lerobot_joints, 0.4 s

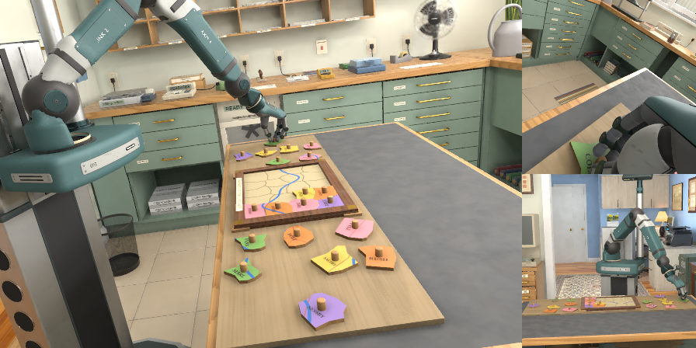R joints -56 44 102 -5 22, 386 527 32, -15 19 -97, 79 62 0, 5, tips 15 37 125, 24 56 125, 6 57 125. Torso joints 660. Camera 814 -698 377, -35 87 -34, 94 33 -12
{"j1.pos": -55.8, "j2.pos": 43.7, "j3.pos": 102.1, "j4.pos": -4.9, "j5.pos": 22.5, "grip.pos": 5, "thumb_x.pos": 14.9, "thumb_y.pos": 36.7, "thumb_z.pos": 124.8, "index_x.pos": 24.2, "index_y.pos": 56.4, "index_z.pos": 125.2, "middle_x.pos": 6.0, "middle_y.pos": 56.5, "middle_z.pos": 125.3, "t1.pos": 660.0}

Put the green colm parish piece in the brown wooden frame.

{"j1.pos": -53.9, "j2.pos": 36.5, "j3.pos": 104.8, "j4.pos": 0.2, "j5.pos": 20.2, "grip.pos": 0, "thumb_x.pos": 15.1, "thumb_y.pos": 41.9, "thumb_z.pos": 123.4, "index_x.pos": 23.8, "index_y.pos": 55.1, "index_z.pos": 124.7, "middle_x.pos": 6.3, "middle_y.pos": 55.6, "middle_z.pos": 124.8, "t1.pos": 660.0}
